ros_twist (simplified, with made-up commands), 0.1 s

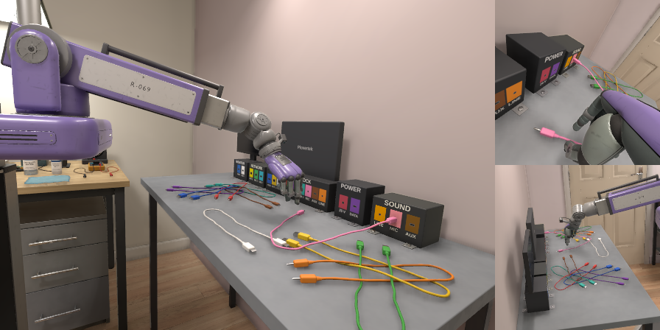R 639 -125 54, 19 11 -98, 31 -95 -4, 4, tips 15 31 122, 15 64 123, 6 36 87, -9 32 78, -18 32 70. Base. Camera 262 -756 248, 35 93 -14, 94 -34 5

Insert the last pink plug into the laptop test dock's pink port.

twist: {linear: {x: 0.071, y: 0.020, z: -0.056}, angular: {x: 0.01, y: -0.04, z: 0.41}}
gripper: {position: 0.004}
thumb: {thumb_x: 0.000, thumb_y: 0.000, thumb_z: 0.000}
index: {index_x: 0.000, index_y: 0.000, index_z: 0.000}
middle: {middle_x: 0.000, middle_y: 0.000, middle_z: 0.000}
ring: {ring_x: 0.000, ring_y: 0.000, ring_z: 0.000}
little: {little_x: 0.000, little_y: 0.000, little_z: 0.000}
cmd_vel: {linear: {x: 0.000, y: 0.000}, angular: {z: 0.00}}
